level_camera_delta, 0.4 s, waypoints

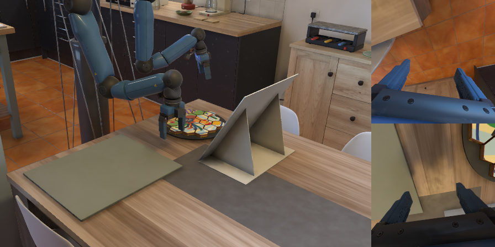R -35 734 1449, 1 100 0, 69 0 72, 94. L 125 704 2102, 21 97 6, -29 0 96, 94. Base. Camera 1568, 1 43 90, 100 -3 0

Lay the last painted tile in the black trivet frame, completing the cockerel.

done
